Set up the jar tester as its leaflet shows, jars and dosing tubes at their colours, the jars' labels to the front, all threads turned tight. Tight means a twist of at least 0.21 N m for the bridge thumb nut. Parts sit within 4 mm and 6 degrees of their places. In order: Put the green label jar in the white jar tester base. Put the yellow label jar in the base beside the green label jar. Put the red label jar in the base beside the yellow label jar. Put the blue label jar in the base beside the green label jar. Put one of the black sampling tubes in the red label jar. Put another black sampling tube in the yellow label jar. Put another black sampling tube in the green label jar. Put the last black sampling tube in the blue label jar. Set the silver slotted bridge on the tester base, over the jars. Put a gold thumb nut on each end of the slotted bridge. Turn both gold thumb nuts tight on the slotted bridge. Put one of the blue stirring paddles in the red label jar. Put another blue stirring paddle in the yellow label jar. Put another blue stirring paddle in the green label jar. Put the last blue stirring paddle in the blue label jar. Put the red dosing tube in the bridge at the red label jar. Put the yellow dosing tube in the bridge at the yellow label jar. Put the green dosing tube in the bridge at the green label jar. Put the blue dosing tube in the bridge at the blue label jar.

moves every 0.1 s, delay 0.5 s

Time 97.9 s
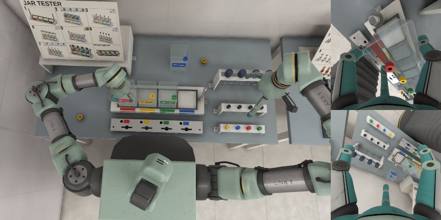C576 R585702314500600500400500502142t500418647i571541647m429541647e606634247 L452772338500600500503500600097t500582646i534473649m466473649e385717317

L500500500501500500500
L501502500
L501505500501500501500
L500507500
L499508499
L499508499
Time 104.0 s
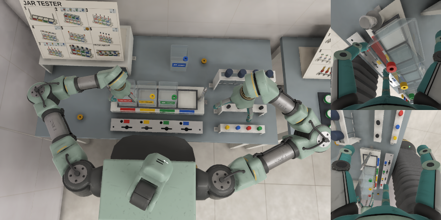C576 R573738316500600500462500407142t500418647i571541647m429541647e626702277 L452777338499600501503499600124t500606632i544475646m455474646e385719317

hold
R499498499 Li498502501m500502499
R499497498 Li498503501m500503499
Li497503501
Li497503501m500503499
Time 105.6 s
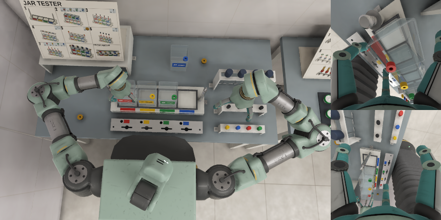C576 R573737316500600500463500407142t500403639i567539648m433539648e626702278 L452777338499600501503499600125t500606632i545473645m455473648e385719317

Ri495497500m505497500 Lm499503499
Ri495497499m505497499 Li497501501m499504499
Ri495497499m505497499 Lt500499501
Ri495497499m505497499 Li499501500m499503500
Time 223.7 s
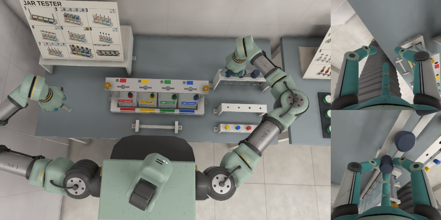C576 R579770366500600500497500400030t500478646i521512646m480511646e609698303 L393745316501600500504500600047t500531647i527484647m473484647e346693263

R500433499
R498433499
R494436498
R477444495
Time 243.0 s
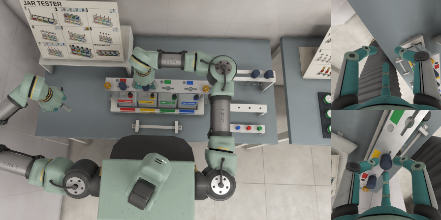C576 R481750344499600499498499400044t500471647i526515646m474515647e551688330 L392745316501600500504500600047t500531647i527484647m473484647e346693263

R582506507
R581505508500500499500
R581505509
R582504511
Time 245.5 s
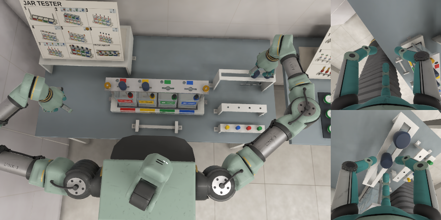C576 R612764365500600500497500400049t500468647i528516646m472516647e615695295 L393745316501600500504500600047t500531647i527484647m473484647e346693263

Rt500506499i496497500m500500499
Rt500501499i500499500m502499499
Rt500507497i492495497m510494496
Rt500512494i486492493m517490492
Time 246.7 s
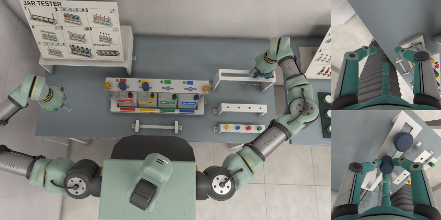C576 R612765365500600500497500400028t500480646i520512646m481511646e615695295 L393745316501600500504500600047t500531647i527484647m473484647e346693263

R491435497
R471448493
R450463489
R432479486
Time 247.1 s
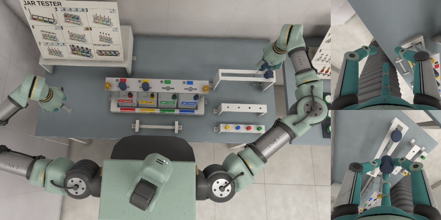C576 R612744365500600500497500400028t500480646i520512646m481511646e615686294 L393745316501600500504500600047t500531647i527484647m473484647e346693263

R425488484
R422492483
R421493483
R422492483
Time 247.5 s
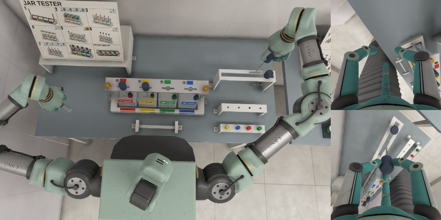C576 R606723364500600500497500400028t500480646i520512646m481511646e612674294 L393745316501600500504500600047t500531647i527484647m473484647e346693263

R422491483
R422490483
R422490483
R423491483
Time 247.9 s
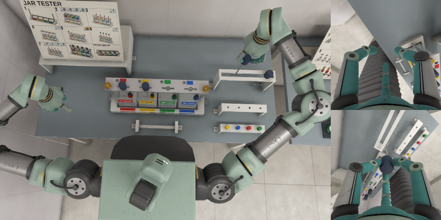C576 R575718358501600500497500400028t500480646i520512646m481511646e608670296 L393745316501600500504500600047t500531647i527484647m473484647e346693263

R423493483
R423499483
R426505482
R436510484
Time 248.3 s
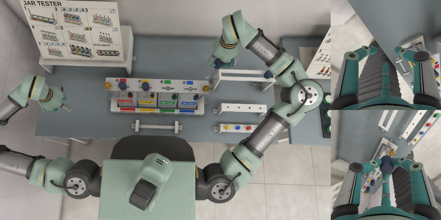C576 R546716352501600500497500400028t500480646i520512646m481511646e597667305 L393745316501600500504500600047t500531647i527484647m473484647e346693263

R450511486
R471508491
R488503495
hold
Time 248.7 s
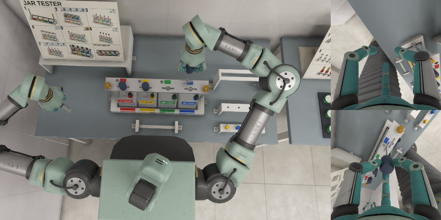C576 R518715346501600500497500400028t500480646i520512646m481511646e580666316 L392745316501600500504500600047t500531647i527484647m473484647e346693263

hold
R502498499
hold
hold
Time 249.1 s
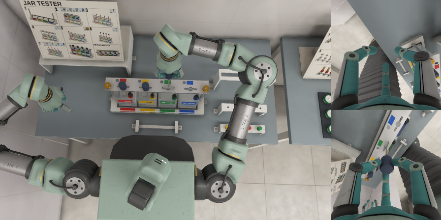C576 R504719343501600500497500400028t500480646i520512646m481511646e570668321 L392745316501600500504500600047t500531647i527484647m473484647e346693263

R501499499500499500500
R502500499
R503500499501498501500
R503500499
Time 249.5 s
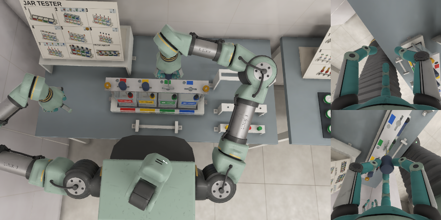C576 R504718343500600500497500400028t500480646i520512646m481511646e570668321 L393745316501600500504500600047t500531647i527484647m473484647e346693263

R502501499501498501500
R501503499
R501506499
R501507499
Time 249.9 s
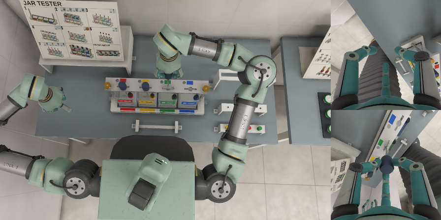C576 R504719343500600500498500400028t500480646i520512646m481511646e570668321 L392745316501600500504500600047t500531647i527484647m473484647e346693263

R502505498
hold
R501499498
hold
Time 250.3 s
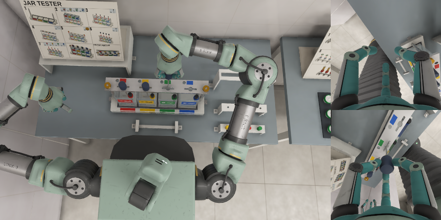C576 R504720343499600501500501400028t500480646i520512646m481511646e571669321 L392745316501600500504500600047t500531647i527484647m473484647e346693263

hold
R501513499
R501529499
R502543499
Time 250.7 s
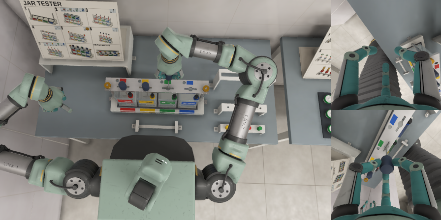C576 R504722343499600501500501400028t500480646i520512646m481511646e572670321 L392745316501600500504500600047t500531647i527484647m473484647e346693263

R502546499
R502548498
R501547498
R501544498i479487488m521488488
R501539499
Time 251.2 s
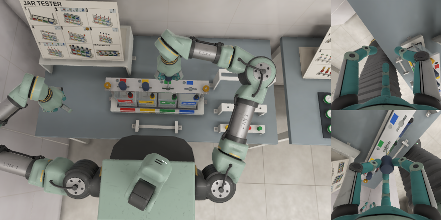C576 R504726343499600501500501400028t500480646i520512646m481511646e572673322 L392745316501600500504500600047t500531647i527484647m473484647e346693263

R501530499
R501520499
R501510498
hold
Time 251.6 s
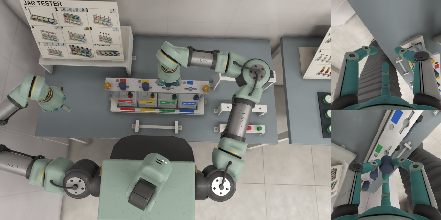C576 R504744343499600501500501400028t500480646i520512646m481511646e573685325 L392745316501600500504500600047t500531647i527484647m473484647e346693263

hold
hold
R501499499t500509496i489494495m511494495
Rt500499500i499500500m501500500
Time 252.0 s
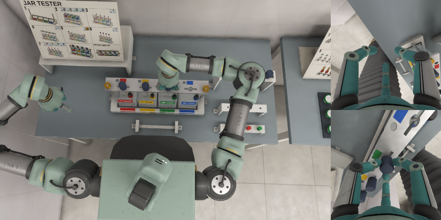C576 R504757343499600501500501400028t500480646i520512646m481511646e573693326 L392745316501600500504500600047t500531647i527484647m473484647e346693263

Rt500498500i501501500m499501500
R501496499t500497500i502501500m498501500
R503484499t500497500i503501500m497502500
R507471499t500491500i507504500m493504500
R522466498t500491500
R540472497i504502500 L501498498
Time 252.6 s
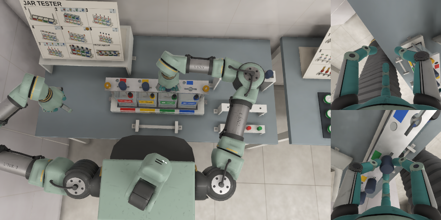C576 R504758343499600501500501400031t500478647i522513646m480512647e573694326 L392745316501600500504500600047t500531647i527484647m473484647e346693263

R559485497
R570498498
R575506500
R576506503499501500500
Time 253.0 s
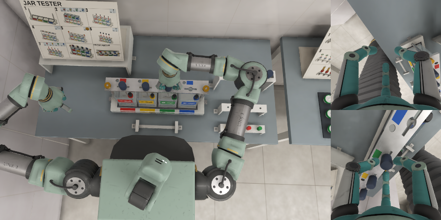C576 R507750343499600501500501400045t500470647i527516646m474515647e575689324 L392745316501600500504500600047t500531647i527484647m473484647e346693263

R576504506
R576503508
R575503509
R575503510
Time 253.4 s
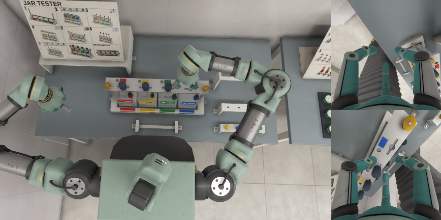C576 R530748343499600501500501400049t500468646i528516646m472516647e595687314 L393745316501600500504500600047t500531647i527484647m473484647e346693263

R575502510501501499500
R576502510
R576502510500501499500
R575503510
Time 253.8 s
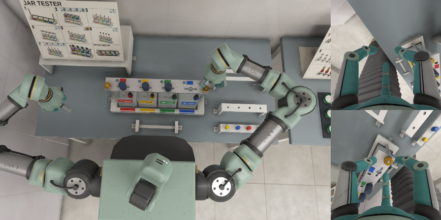C576 R554749345499600500499500400049t500468646i528516646m472516647e608688303 L392745316501600500504500600047t500531647i527484647m473484647e346693263

R573507513
R571511517
R568519522
R562525527
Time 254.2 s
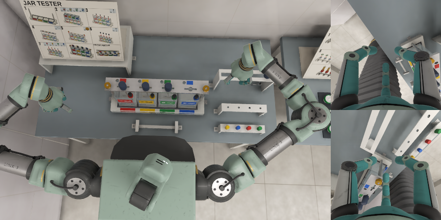C576 R582751350499600501498501400049t500468646i528516646m472516647e618689290 L393745316501600500504500600047t500531647i527484647m473484647e346693263

R550527526501501499500
R538524521
R521515512
hold
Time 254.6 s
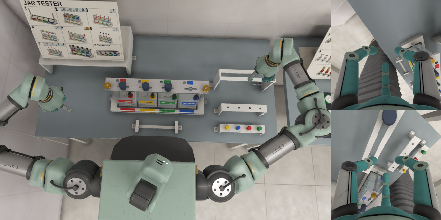C576 R612755356499600500498500400049t500468646i528516646m472516647e621691286 L393745316501600500504500600047t500531647i527484647m473484647e346693263

hold
R499498499
hold
hold
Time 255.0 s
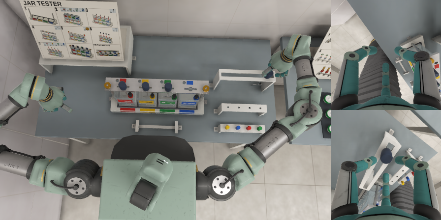C576 R627763364499600500497500400049t500468646i528516646m472516647e617695294 L393745316501600500504500600047t500531647i527484647m473484647e346693263

hold
hold
R499498499
hold
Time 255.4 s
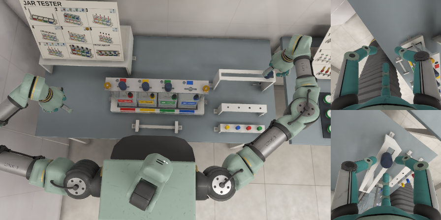C576 R628764364500600500497500400049t500468646i528516646m472516647e615697295 L393745316501600500504500600047t500531647i527484647m473484647e346693263

R499498499
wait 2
R500508498t500505500i496498500m504497500
R500515497
R500517496499500500500m504497500
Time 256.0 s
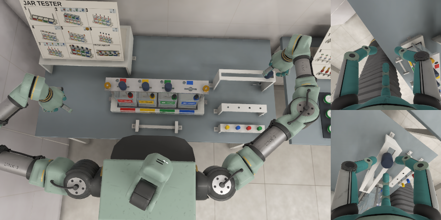C576 R628764365500600500497500400049t500468646i528516646m472516647e615697295 L393745316501600500504500600047t500531647i527484647m473484647e346693263

R500511497t500505500i496498500m505497500
R500505498t500505500i496498500m505498500
Ri496498500m505498500
Rt500505500i496498500m501500500
Rt500505500i496498500
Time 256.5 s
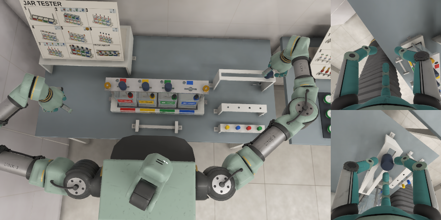C576 R628769364500600500497500400041t500472646i525515646m476514647e615699296 L393745316501600500504500600047t500531647i527484647m473484647e346693263

Rt500501500i499499500m502499499
Rt500506497i492495496m511493495
Rt500511494i485491492m518489491
R499496499i485491492m517490492
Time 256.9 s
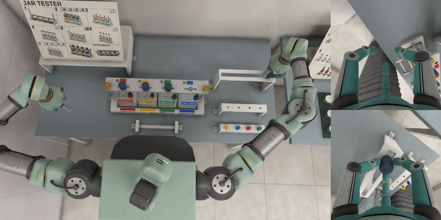C576 R628770364500600499497499400032t500477647i522513647m479512647e615700296 L393745316501600500504500600047t500531647i527484647m473484647e346693263

R499481499t500511495
R499462499m515492493
R500445499t500512495i485491493m516491492
R500437498i484491492m517491492
R499434498t500514493i482489490m519490490
R499433499t500516493i480488489m521488489
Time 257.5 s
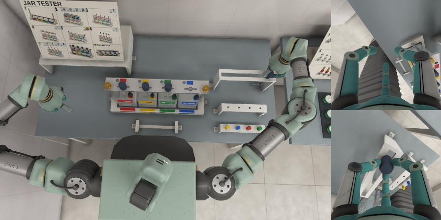C576 R628770364500600499497499400028t500479646i520512646m481511646e615699296 L393745316501600500504500600047t500531647i527484647m473484647e346693263

R497434499
R492436498
R474446493
R455459487
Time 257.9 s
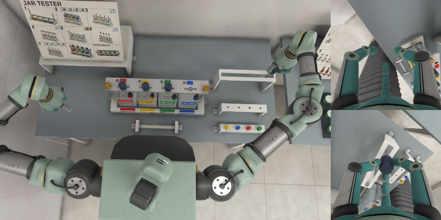C576 R628751364500600500497500400028t500479646i520512646m481511646e615688295 L393745316501600500504500600047t500531647i527484647m473484647e346693263

R438472482
R430480481
R426484482500500500500
R424485484
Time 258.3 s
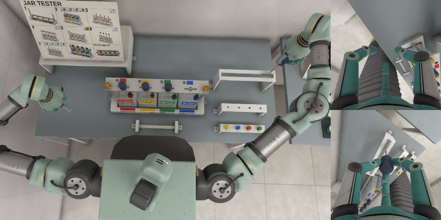C576 R627731364500600500497500400028t500479646i520511646m481511646e612679296 L393745316501600500504500600047t500531647i527484647m473484647e346693263

R424483486
R423482488
R424483488
R424486487
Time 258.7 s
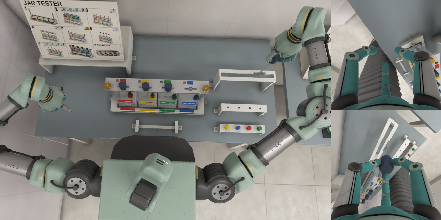C576 R608719359500600500497500400028t500479646i520511646m481511646e614672290 L393745316501600500504500600047t500531647i527484647m473484647e346693263

R425492484
R426498481
R428505478
R432511477
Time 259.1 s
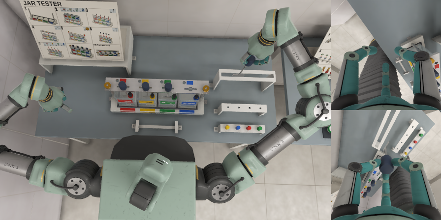C576 R580713355501600500497500400028t500479646i520511646m481511646e611668293 L393745316501600500504500600047t500531647i527484647m473484647e346693263

R447518480
R465522486
R485517492
hold
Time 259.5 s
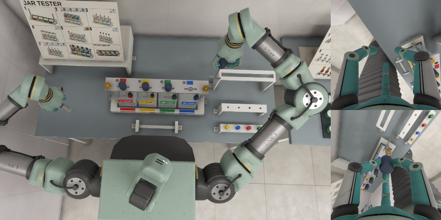C576 R553710350501600500497500400028t500479646i520511646m481511646e601666301 L392745316501600500504500600047t500531647i527484647m473484647e346693263

hold
R501498499
hold
R500499499
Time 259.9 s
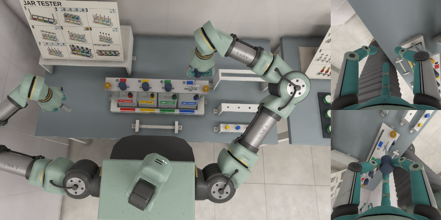C576 R531717343501600500497500400028t500479646i520511646m481511646e592670311 L392745316501600500504500600047t500531647i527484647m473484647e346693263

R501500499
R502501499500499501500
R502501499
R502501498
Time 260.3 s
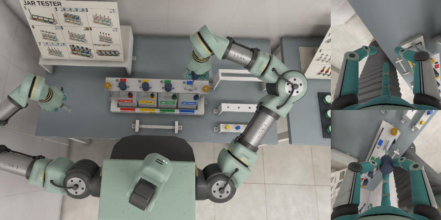C576 R530718342500600500497500400028t500479646i520511646m481511646e592671311 L393745316501600500504500600047t500531647i527484647m473484647e346693263

hold
hold
R501499499t500516492i479489489m521489489
hold
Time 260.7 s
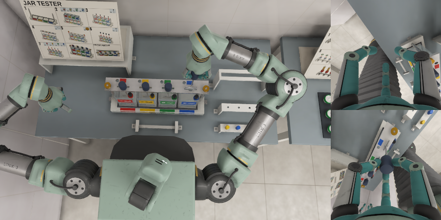C576 R530719342500600500498500400028t500479646i520511646m481511646e593671311 L392745316501600500504500600047t500531647i527484647m473484647e346693263

hold
hold
hold
R502499498
R503499498
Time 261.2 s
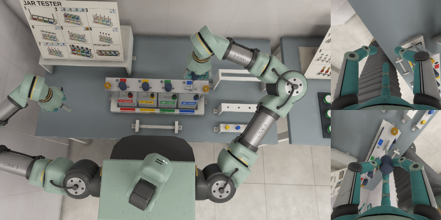C576 R530719342499600500498500400028t500479646i520511646m481511646e593672311 L392745316501600500504500600047t500531647i527484647m473484647e346693263

hold
R502498498
hold
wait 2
R500499499
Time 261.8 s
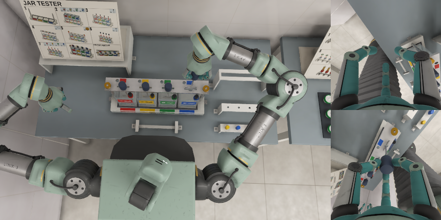C576 R531719342499600500498500400028t500479646i520512646m481511646e593672311 L392745316501600500504500600047t500531647i527484647m473484647e346693263

hold
R500500499499499501500
hold
R501500498
R501500498
R501502498
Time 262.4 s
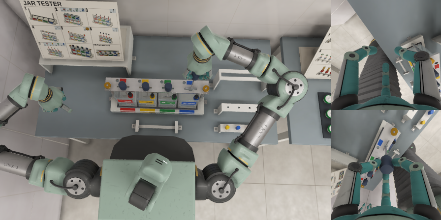C576 R531719342499600500498500400028t500479646i520512646m481511646e593672311 L392745316501600500504500600047t500531647i527484647m473484647e346693263

R501504499
R501506499
R501505499
hold
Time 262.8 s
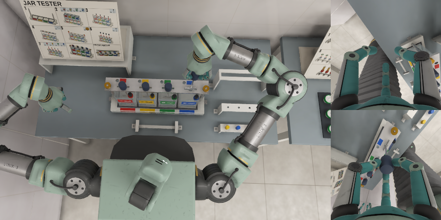C576 R530720342498600499499499400028t500479646i520512646m481511646e593672311 L392745316501600500504500600047t500531647i527484647m473484647e346693263

hold
hold
R501513498
R501529498
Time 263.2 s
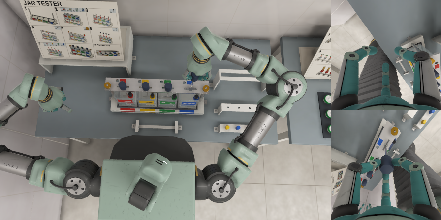C576 R530722342499600499499499400028t500479646i520512646m481511646e593674311 L392745316501600500504500600047t500531647i527484647m473484647e346693263

R501543498
R501546499
R501548499
R501548498500500500500
R501545498
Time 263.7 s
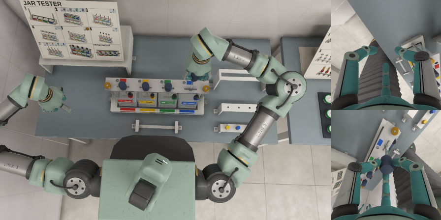C576 R530725342499600499499499400028t500479646i520512646m481511646e594677312 L392745316501600500504500600047t500531647i527484647m473484647e346693263

R501539498
R501529499
R501520499
R501510499i479487489m521490489
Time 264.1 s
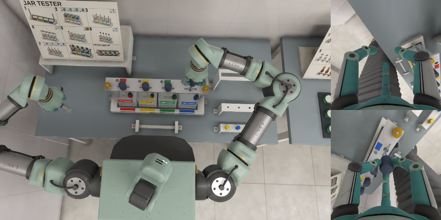C576 R530742342499600499499499400028t500479646i520512646m481511646e595688314 L392745316501600500504500600047t500531647i527484647m473484647e346693263

hold
hold
hold
Rt500508497i489494495m511494495
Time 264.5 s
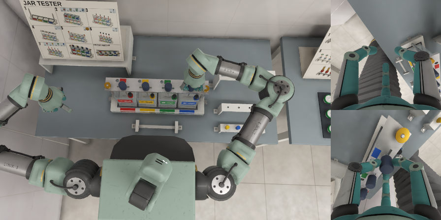C576 R530756342499600498499498400028t500479646i520512646m481511646e595696314 L392745316501600500504500600047t500531647i527484647m473484647e346693263

Rt500501500i499500500m500499500
Rt500498500i501501500m499501500
R501496498t500497500i502501500m498501500
R505485496500499500500t500497500i503502500m497502500
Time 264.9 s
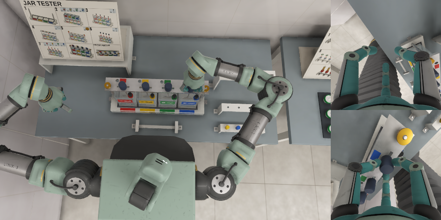C576 R530758342499600499499499400028t500479646i520512646m482511646e595696314 L392745316501600500504500600047t500531647i527484647m473484647e346693263

R512473493500498500500t500494500i505503500m494504500
R532470483500493500500t500493500i504502500
R551478472500488500500m496502500
R566489465500484500500
R570499464500483500500
R570511467500483500500
